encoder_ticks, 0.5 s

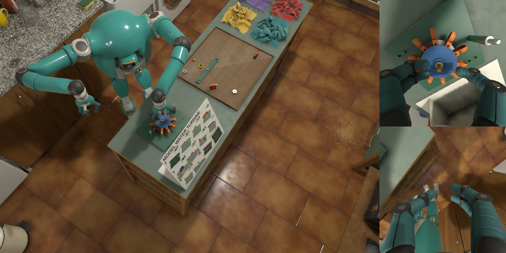R joints 89 95 -50 122 -71 97 -27, 387 -313 175, 1 0 -100, -18 -98 -1, 30, tips 0 -24 146, 12 23 147, -12 23 147. L joints 127 36 -104 72 -62 78 138, 552 39 111, -1 6 -100, 12 99 5, 46, tips 0 32 131, 12 -31 134, -12 -31 134. Torso joints 441. Base. Camera 1248 -169 1520, -37 20 -91, 44 90 2
3059,3125,1477,3433,1236,3154,1739,30,0,-24,146,12,23,147,-12,23,147,3494,2453,860,2866,1348,2936,3620,46,0,32,131,12,-31,134,-12,-31,134,441,0,0,2048

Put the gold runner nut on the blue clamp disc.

3059,3125,1477,3433,1236,3155,1739,30,0,-24,146,12,23,147,-12,23,147,3548,2700,835,3186,1316,2898,3718,63,0,41,139,12,-40,141,-12,-39,141,441,0,0,2048
